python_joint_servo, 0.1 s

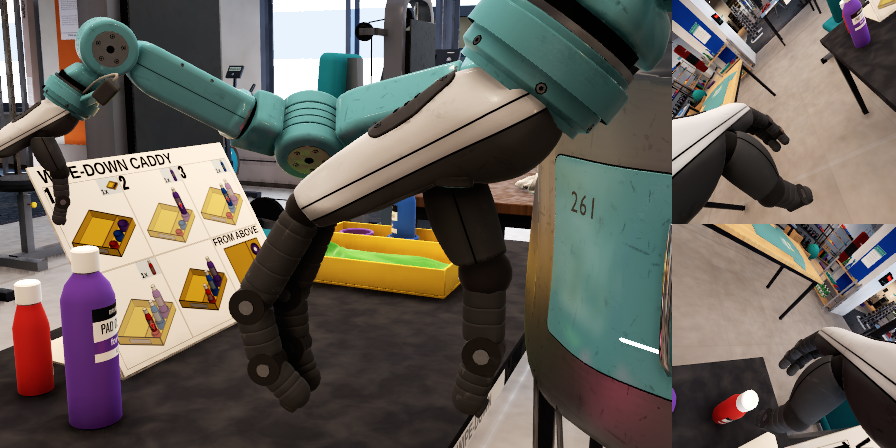R joints 73 38 -31 67 44 -81 12, 664 -388 221, 0 1 -100, 100 -7 0, 60, tips 15 9 124, 21 84 126, 4 85 126. L joints 98 71 -78 123 82 -66 25, 467 250 252, 0 0 -100, -87 50 0, 61, tips 15 -9 125, 21 -84 125, 4 -85 125. Torso joints 290. Base. Camera 584 536 384, -31 -93 -20, -95 32 0
right.servo_j([1.267, 0.663, -0.541, 1.175, 0.760, -1.419, 0.206])
right.gripper.move(0.060)
right.move_thumb(0.015, 0.009, 0.124)
right.move_index(0.021, 0.084, 0.126)
right.move_middle(0.004, 0.085, 0.126)
left.servo_j([1.710, 1.234, -1.359, 2.149, 1.423, -1.155, 0.434])
left.gripper.move(0.061)
left.move_thumb(0.015, -0.009, 0.125)
left.move_index(0.021, -0.084, 0.125)
left.move_middle(0.004, -0.085, 0.125)
torso.move(0.290)
base.move(0.000, 0.000, 0.000)

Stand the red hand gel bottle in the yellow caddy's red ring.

right.servo_j([1.197, 0.659, -0.539, 1.176, 0.743, -1.347, 0.213])
right.move_index(0.021, 0.085, 0.125)
left.servo_j([1.710, 1.235, -1.359, 2.148, 1.424, -1.154, 0.433])
left.gripper.move(0.060)
left.move_thumb(0.015, -0.010, 0.124)
